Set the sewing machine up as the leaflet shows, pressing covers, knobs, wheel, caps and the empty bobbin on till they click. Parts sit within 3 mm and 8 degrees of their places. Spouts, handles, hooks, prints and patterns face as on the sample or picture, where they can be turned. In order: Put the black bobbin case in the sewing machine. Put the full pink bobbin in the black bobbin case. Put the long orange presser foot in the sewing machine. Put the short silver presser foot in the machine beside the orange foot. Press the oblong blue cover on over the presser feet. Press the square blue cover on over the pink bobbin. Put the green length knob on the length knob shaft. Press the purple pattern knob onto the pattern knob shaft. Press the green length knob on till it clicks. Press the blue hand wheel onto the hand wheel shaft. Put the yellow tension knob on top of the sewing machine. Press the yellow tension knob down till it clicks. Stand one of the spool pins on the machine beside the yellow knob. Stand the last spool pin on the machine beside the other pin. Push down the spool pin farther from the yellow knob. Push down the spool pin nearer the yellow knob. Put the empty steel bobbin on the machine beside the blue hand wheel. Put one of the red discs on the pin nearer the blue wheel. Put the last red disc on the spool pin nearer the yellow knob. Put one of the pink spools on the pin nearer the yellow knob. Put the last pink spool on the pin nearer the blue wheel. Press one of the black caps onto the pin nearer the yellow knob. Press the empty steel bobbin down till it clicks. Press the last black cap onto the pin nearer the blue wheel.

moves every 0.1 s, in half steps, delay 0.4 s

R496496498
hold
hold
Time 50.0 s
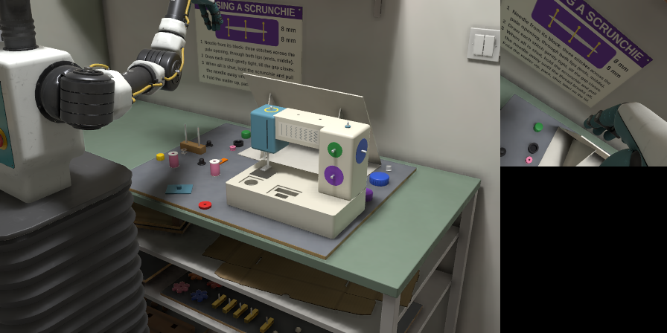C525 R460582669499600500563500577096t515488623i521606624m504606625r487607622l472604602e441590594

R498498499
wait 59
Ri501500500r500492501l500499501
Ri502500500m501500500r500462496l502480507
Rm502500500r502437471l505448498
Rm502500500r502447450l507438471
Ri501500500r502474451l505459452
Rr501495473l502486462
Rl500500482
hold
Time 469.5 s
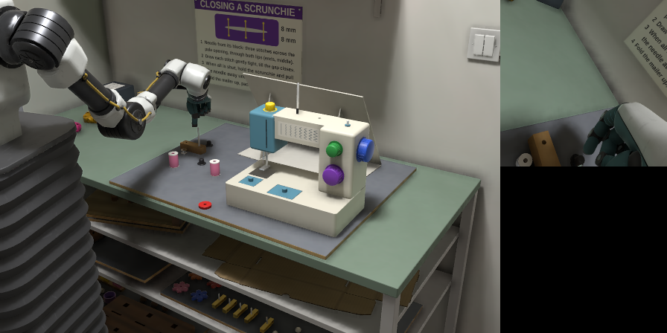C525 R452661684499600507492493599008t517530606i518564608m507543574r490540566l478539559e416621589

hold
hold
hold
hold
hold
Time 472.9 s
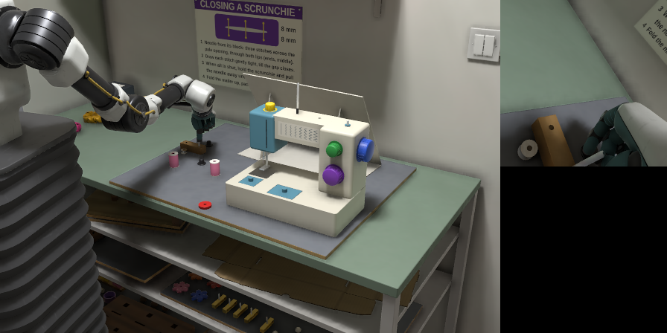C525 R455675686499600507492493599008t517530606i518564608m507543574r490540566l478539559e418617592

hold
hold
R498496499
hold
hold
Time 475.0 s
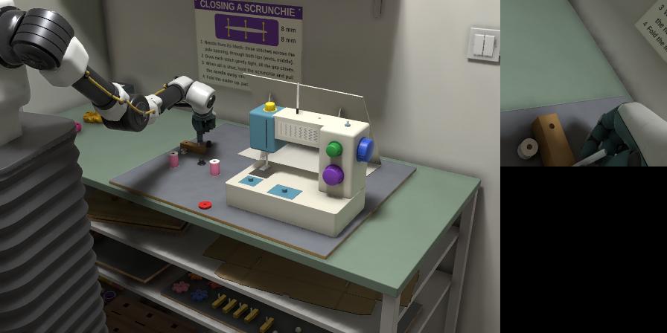C525 R455676687499600507492493599000t517535606i519557608m507543574r490540566l478539559e418617593

Rt500503499i500498499m500500497
R496488498m500500497r500500497
R496476498i500498499m500500497r500501498l500501498
R496468498
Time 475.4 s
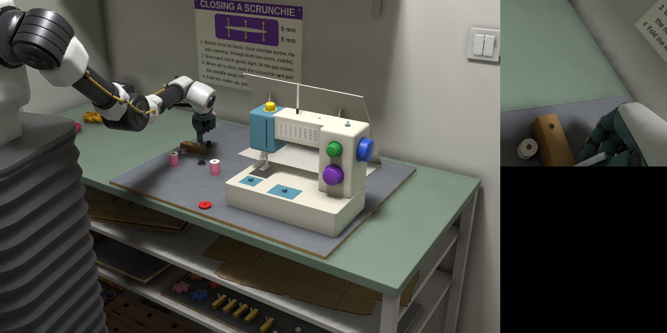C525 R455676687499600507492493599000t517534606i519554608m507543574r490540566l478539559e418616593

R497464496r500501499
R493460492m500500499
R489454486
R483454483
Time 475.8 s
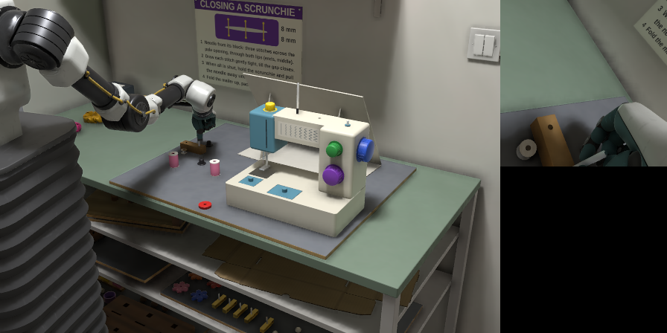C525 R455674687499600507492493599000t517536606i519553608m507544570r490540562l479540556e418617592

R483458483
R487470490
hold
R496494498
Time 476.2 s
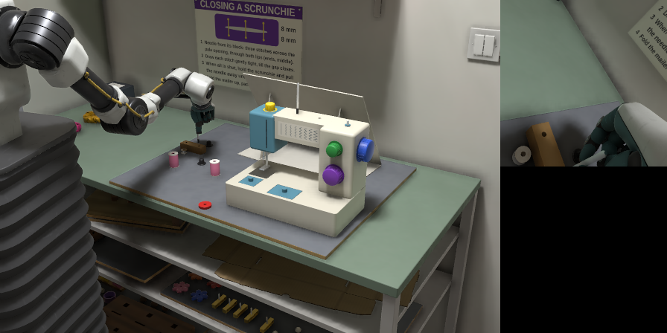C525 R454666685500600507492493599000t517536606i519553608m507544568r490541561l479540555e417620590

hold
hold
hold
hold
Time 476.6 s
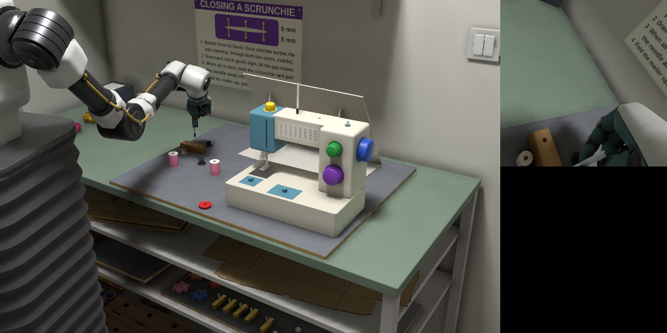C525 R453662683500600507492493599000t517536606i519553608m507544568r490541561l479540555e416621589

hold
hold
R508478502503500499500
R520456505507498499500
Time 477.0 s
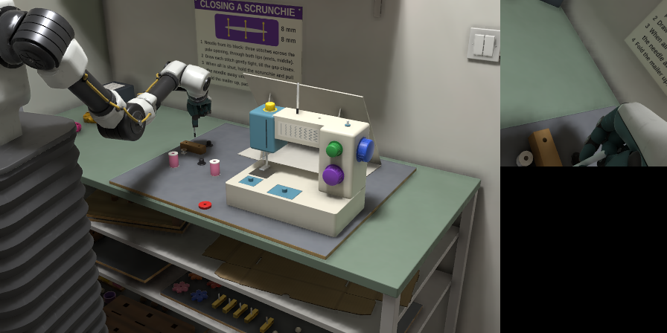C525 R453662683499600507492493599000t517536606i519553608m507544568r490541561l479540555e416621589

R537424506512496499500
R549410503512494499500
R561396498512494497500
R568398492512494497500
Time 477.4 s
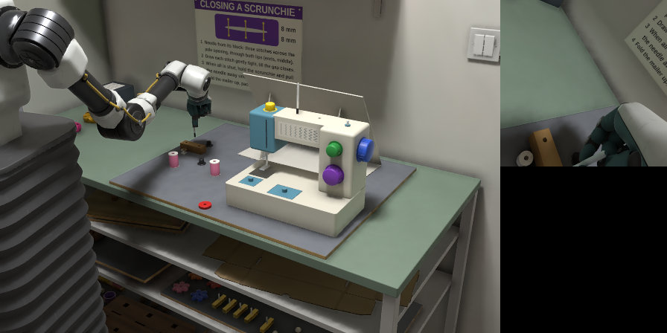C525 R453661684499600507492493599000t517536606i519553608m507544568r490541561l479540555e416621589

R572400483511496494500
R577404476510496493500
R579410468508496493500
R583416464507498494500
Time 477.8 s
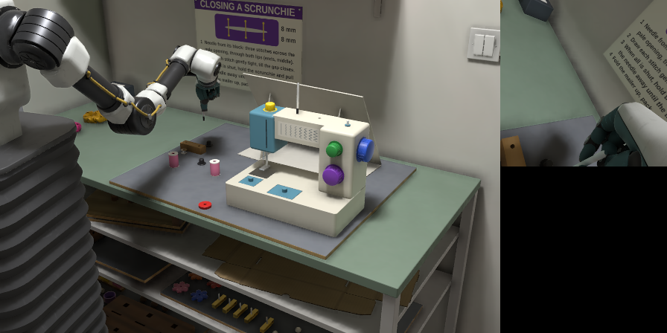C525 R462646685500599515489485598000t517536606i519553608m507544568r490541561l479540555e424617589

R585422456507500494500
R585428449505502494500
R587434441503502493500
R587440437501502494500
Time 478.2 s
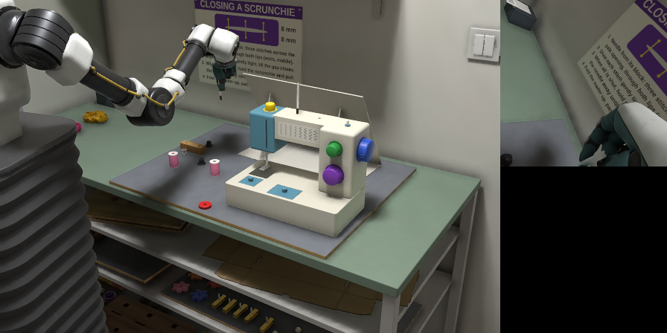C525 R477628681503598521485479597000t517536606i519553608m507544568r490541561l479540555e436611587

R586448430500504496500
R584454424499506497500
R582460419499506497500
R580466414496506498500
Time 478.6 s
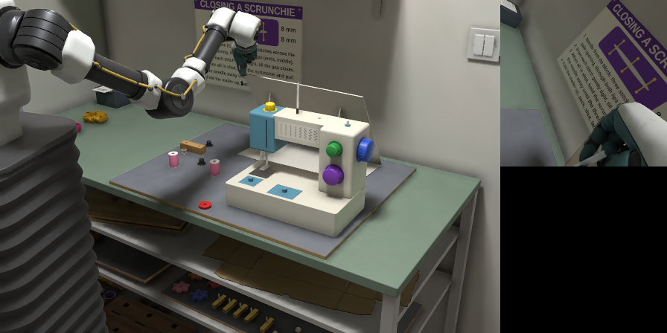C525 R494615672508597525485477596000t517536606i519553608m507544568r490541561l479540555e448604581

R578474408496508500500
R574482404495508502500
R568488402494508504500
R564494395491510505500
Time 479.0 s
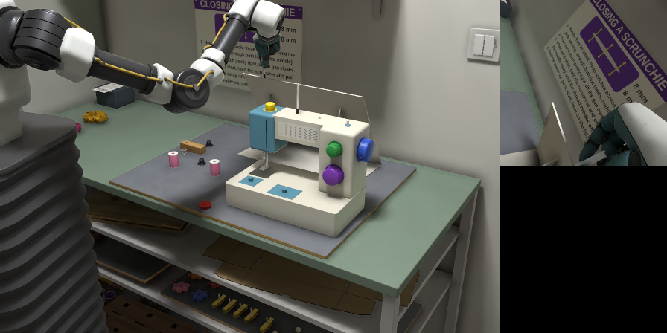C525 R513606656511596524488477597000t517536606i519553608m507544568r490541561l479540555e461595570

R559500393491510505500
R553506390490510507500
R547512390489510508500
R541518389489510510500
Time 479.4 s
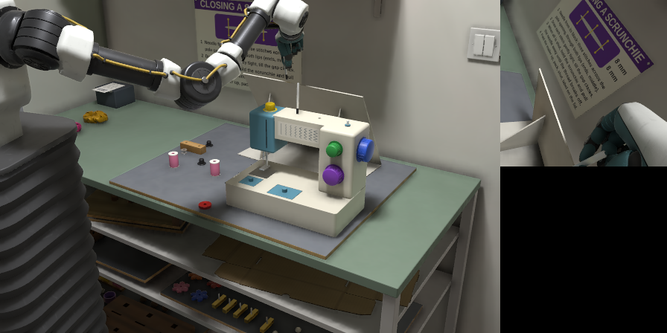C525 R525604641511597521492480598000t517536606i519553608m507544568r490541561l479540555e467591561

R534522390488508512500
R527524396488508512500
R517520413490506511500
R508516435492506507500
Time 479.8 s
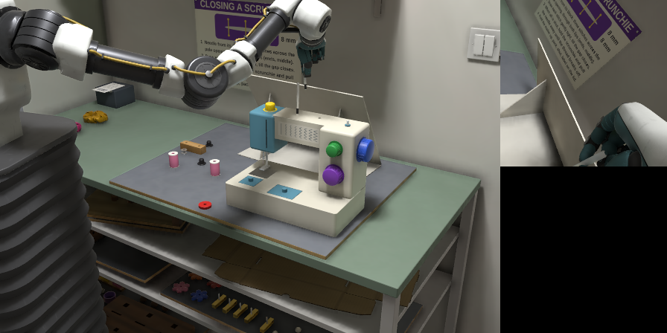C525 R537605620507599514499486599000t517536606i519553608m507544568r490541561l479540555e471585549

R501506465
hold
R494496499
hold
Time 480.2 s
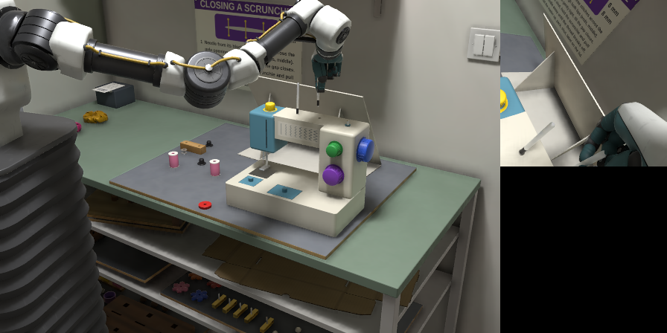C525 R542610600500600507506493600000t517536606i519553608m507544568r490541561l479540555e473581539

hold
hold
hold
R492498498
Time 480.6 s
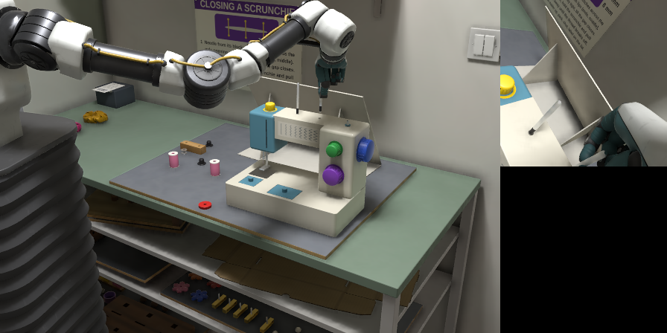C525 R543611596499600505507495600000t517536606i519553608m507544568r490541561l479540555e474580536

hold
R493498497500500500500
hold
hold
hold
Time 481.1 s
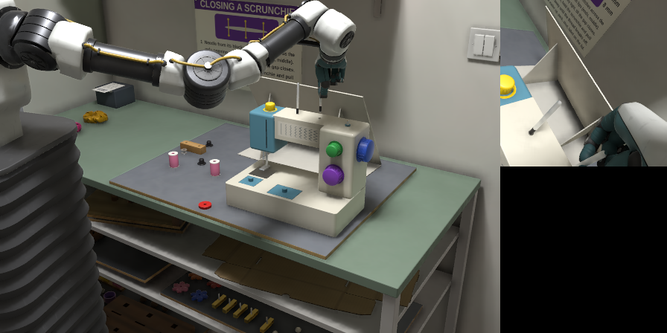C525 R543612596499600505507495600000t517536606i519553608m507544568r490541561l479540555e474580536

hold
hold
hold
hold
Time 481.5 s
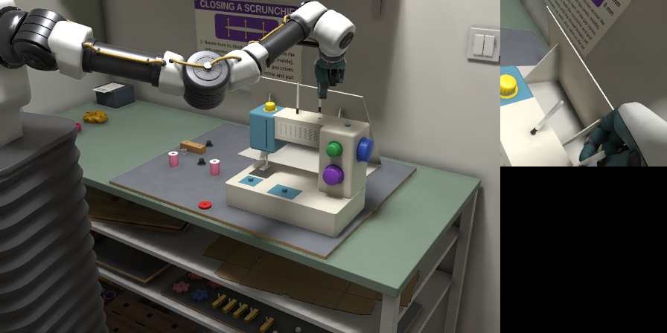C525 R543612596498600505507495600000t517536606i519553608m507544568r490541561l479540555e474580535

hold
hold
hold
R496506503
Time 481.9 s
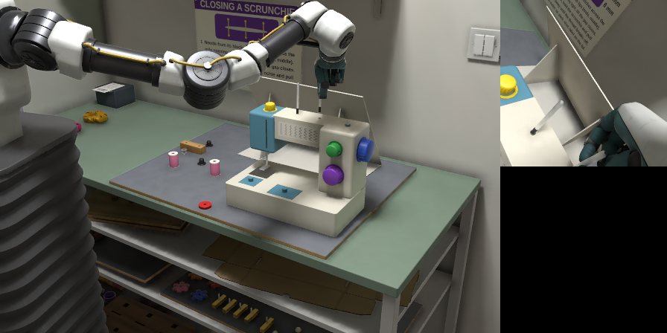C525 R543612596498600505507495600000t517536606i519553608m507544568r490541561l479540555e474580535

R496514505
R496514505
hold
hold
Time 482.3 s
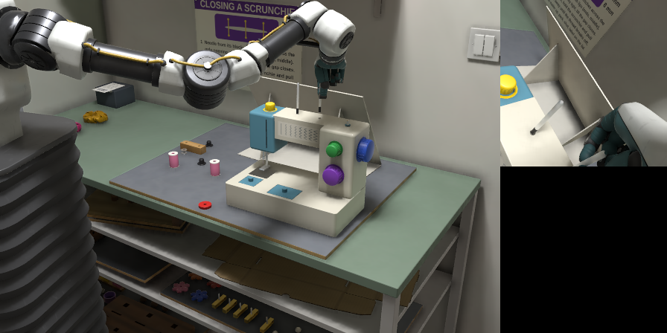C525 R543612596498600505507495600000t517536606i519553608m507544568r490541561l479540555e474580535

R495496497
hold
hold
hold
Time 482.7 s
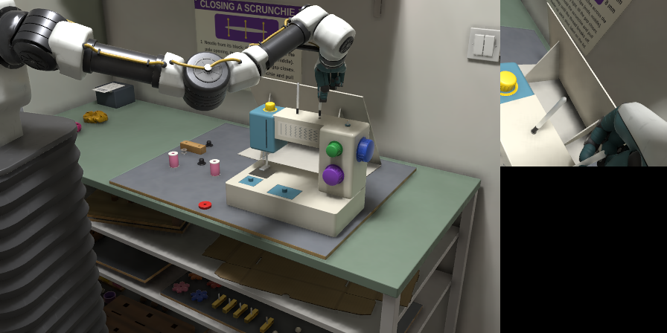C525 R543614597498600505507495600000t517536606i519553608m507544568r490541561l479540555e473581536

hold
Rt501502500i500497499
hold
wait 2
R495500497
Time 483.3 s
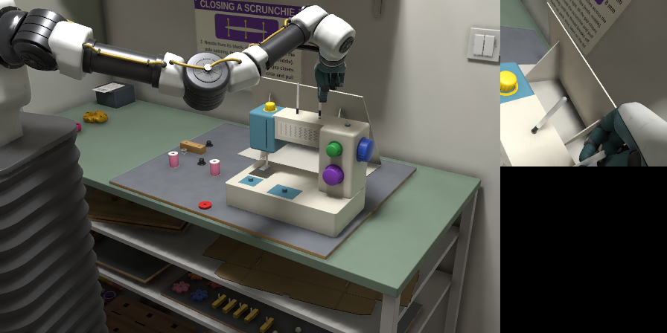C525 R543614597498600505507495600000t517536606i519553608m507544568r490541561l479540555e473581536

R495504496
R495508496
R495506497
R494504499
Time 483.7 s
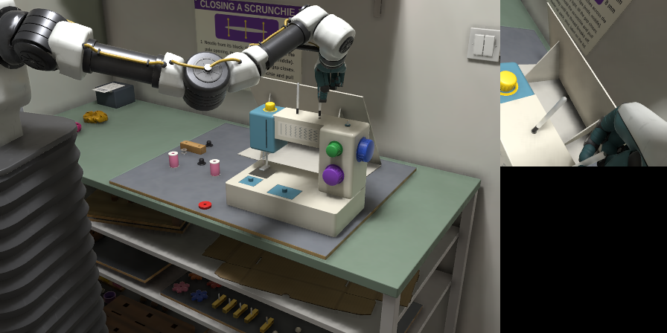C525 R543614597498600505507495600000t518535607i519553608m507543568r490541561l479540555e473581536

hold
hold
hold
hold
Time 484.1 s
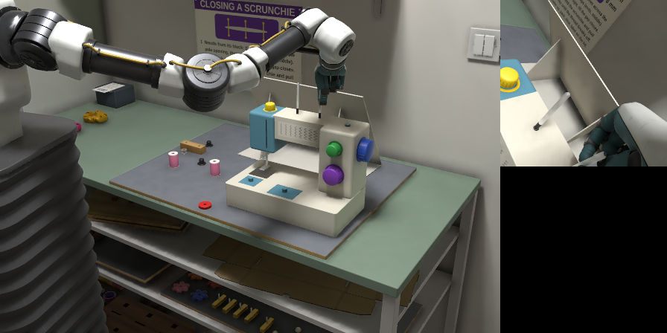C525 R543616596498600505507495600000t518535607i519553608m507543568r490541561l479540555e473581536

hold
hold
hold
hold
hold
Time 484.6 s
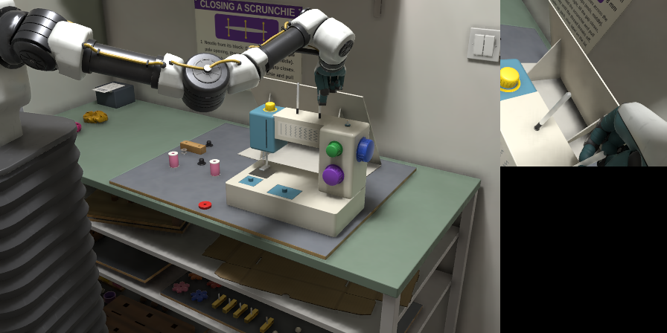C525 R543616596498600505507495600000t518535607i519553608m507543568r490541561l479540555e473581536

hold
Ri500498499
Rt500501500i500499500
Rt500499500i500501500
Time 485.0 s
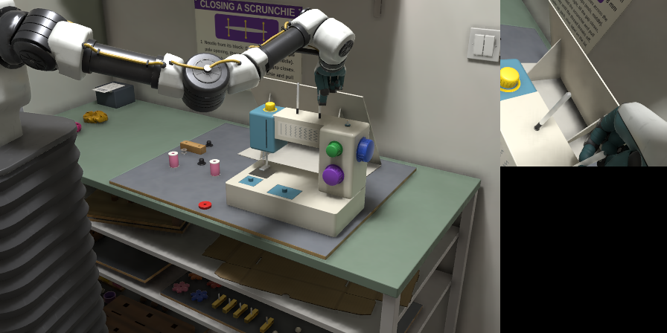C525 R543616596498600505507495600000t518535607i519553608m507543568r490541561l479540555e473581536

Rt500496500i500503500
Rt500494500i499505500
Rt500493501i499510499m500500502r500500502l500500502
Rt500499500i499507500l500499503
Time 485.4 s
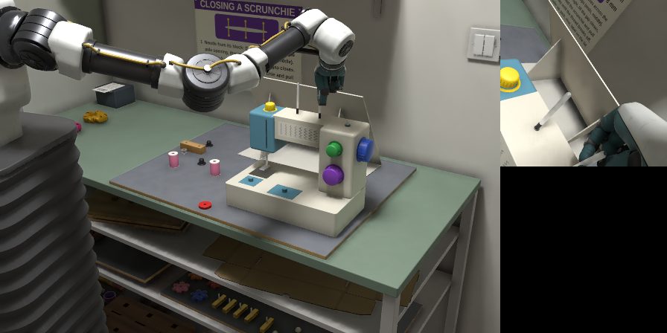C525 R543616596498600505507495600000t518535607i519553608m507543568r490541561l479540555e473581536

Rl500498503
R495492497m499500504r500500502l500499503
R496480498
R496466498m500500502r499500502
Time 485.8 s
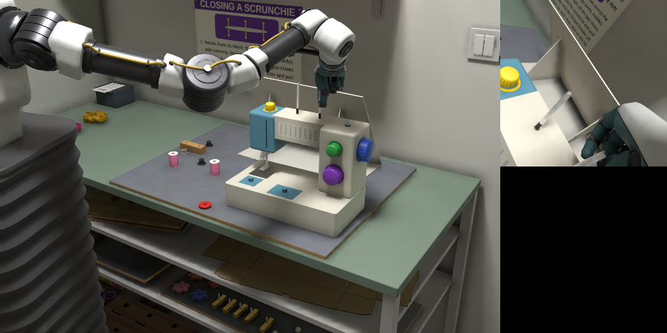C525 R543617596498600505507496600008t517529607i518561607m507543569r490541562l479540556e473581536

R496450500m500500501
R494442499r500499501
R494438499
R495438497r500499501
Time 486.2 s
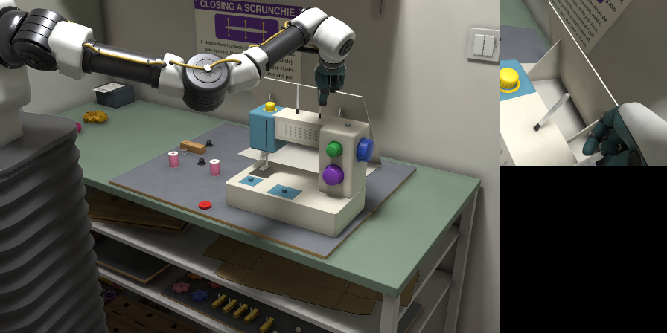C525 R543615596499600505507495600007t518531607i518563608m506543573r490541564l478539559e473581536

R494446499
R494456499
R494474499
hold
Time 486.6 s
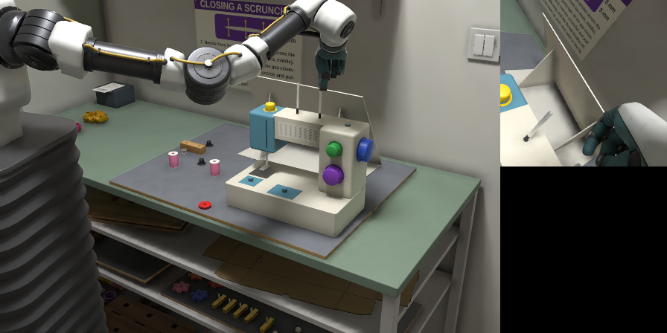C525 R543605596499600505507495600007t518531607i518563608m506543574r490540566l478539560e474578538

hold
hold
hold
hold
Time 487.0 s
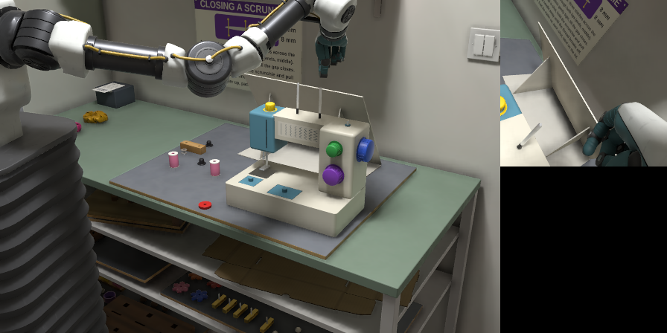C525 R543598596498600505507495600007t518531607i518563608m506543574r490540566l478539560e475576540

Rt510505502i499509505m500500502r500500501
Rt533520500i497532510m499508528r500499513l501499503
Rt545538490i503558503m497548551r497523546l497506527
Rt537551476i506562489m498593536r493574549l489538544
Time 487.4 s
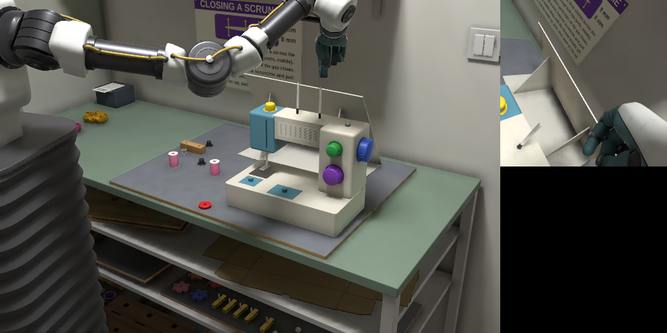C525 R543598596498600505507495600007t518531607i518563608m506543574r490540566l478539560e475576541

Rt511553467i509543483m499595503r493603514l478572527
Rt493538474i507520487m500560481l482573501
Ri505509492l495545485
Rt493508495i503506495m501509492r500510492l501514490
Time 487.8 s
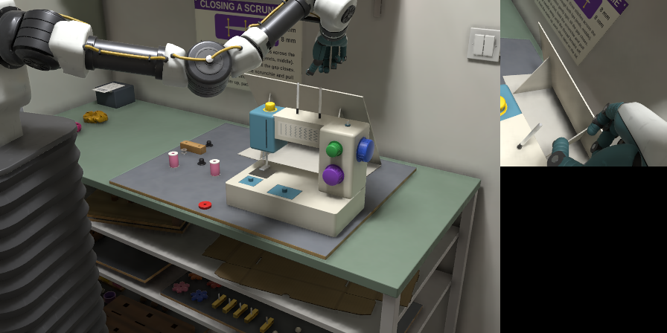C525 R543598596498600505507495600016t558556605i517608617m505567618r489547600l482542577e475576541

Rt495503499i501504496m500506494l502507493
Rt497501501r500502498
R496498505500498500500t498500501i500502498r500501498l500504496
R498500523503496499500i500502497m500501499r500500499
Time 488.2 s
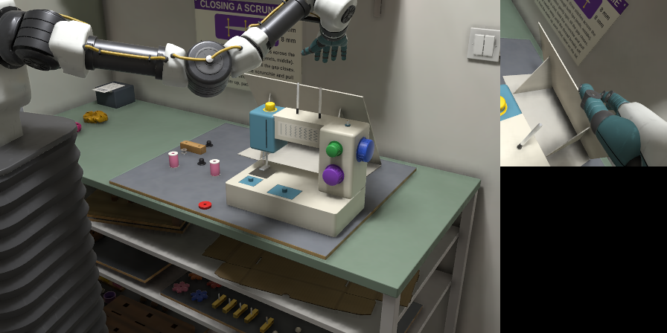C525 R543598596498600505507495600027t559602574i526640600m504648608r483642600l459617591e475576541

R498502552505496498500r500499500
R494502579503498495500r500499500
R492500589501502494500r500503496
R491496580502508492500
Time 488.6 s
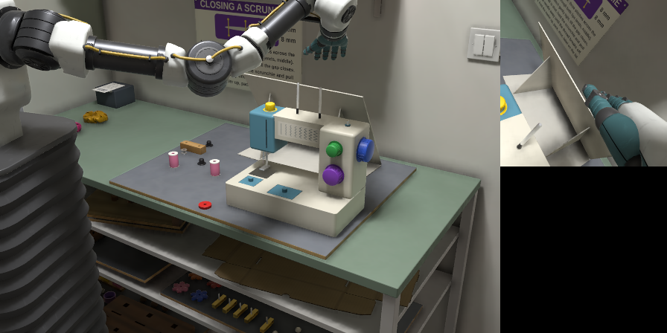C525 R543598597498600505506495600028t555604574i527642599m504653602r483643600l460623585e475576541

R494494555502510492500r499505494
R495494524503508495500
hold
hold
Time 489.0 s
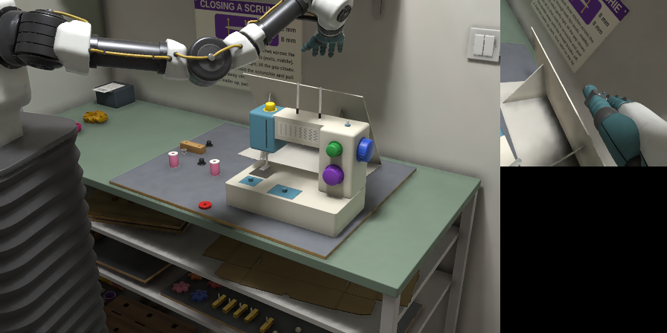C525 R543599611501600507506493600028t555604574i526641600m504653602r483640603l460623585e473575555

hold
hold
hold
B500500498
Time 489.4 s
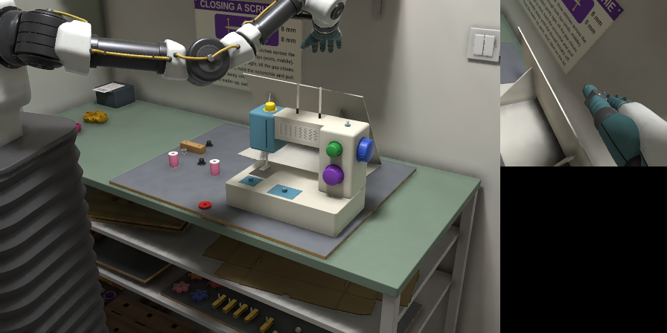C525 R543599617504600508510492599028t555604574i526641600m504653602r482642601l460623585e472577559

B500501487
B499502469
B499502450
Rr500503496 B499503440
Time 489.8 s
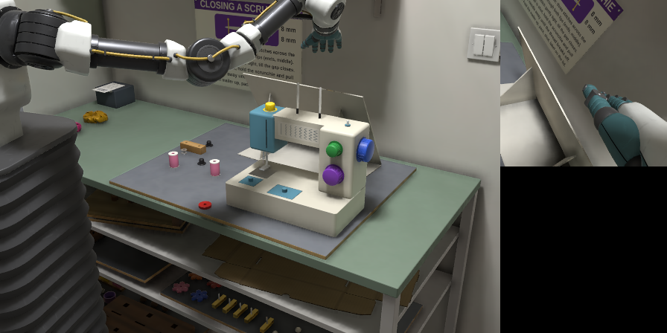C525 R543599616504600508510492599028t555604574i526641600m504653602r482642601l460623585e472577559

B499503437
B499503443
B499502455
B499501474
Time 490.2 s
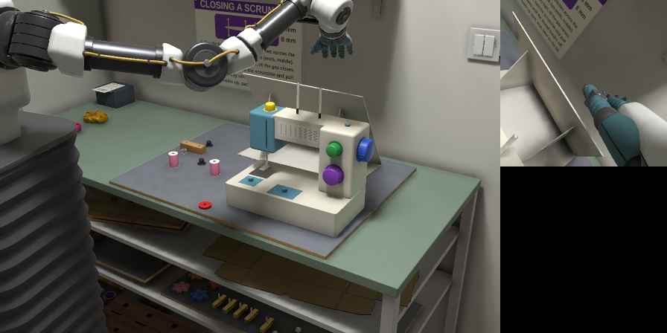C525 R548599597505600507520492598028t555604574i526641600m504653602r482642601l460623585e471577550

hold
hold
hold
hold
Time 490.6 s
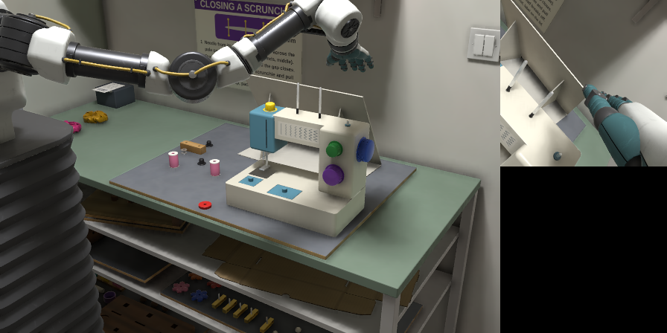C525 R551598566506600507534492593028t555604574i526641600m504653602r483642601l460623585e468577528

hold
hold
hold
hold
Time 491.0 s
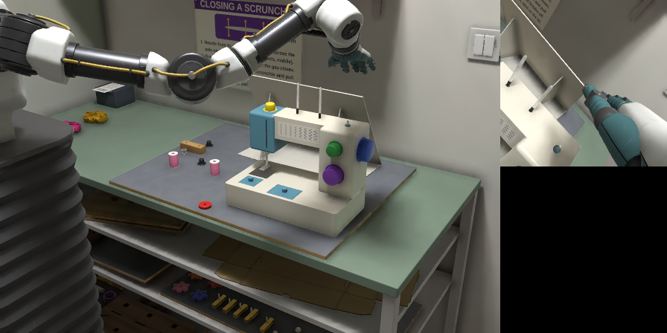C525 R551599566506600507534492594028t555604574i526641600m504653602r483642601l460623585e468577528

hold
hold
hold
hold
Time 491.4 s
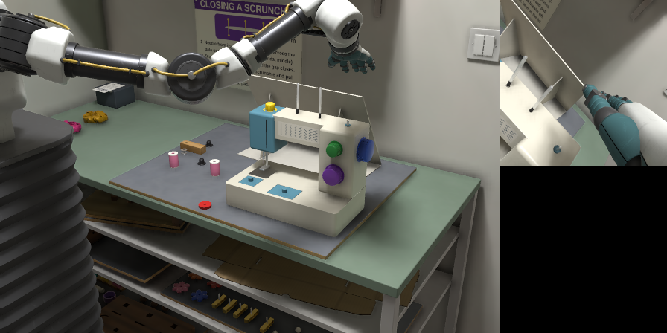C525 R551599566506600507534492594028t555604574i526641600m504653602r483642601l460623585e468577528

hold
hold
hold
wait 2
R494506517505502498500
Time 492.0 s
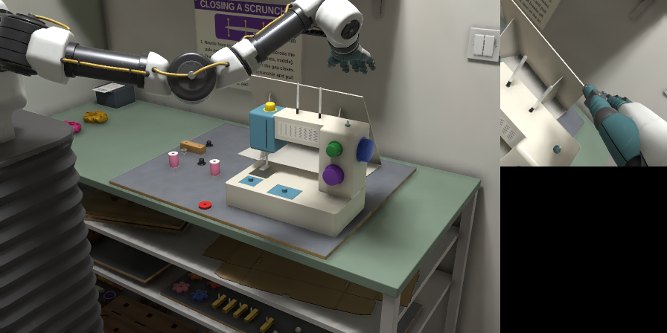C525 R551599566506600507534492594028t555604574i526641600m504653602r483642601l460623585e468577528

R495516540511506496500
R492532569519510493500
R492540589525514490500
R485546603528516487500
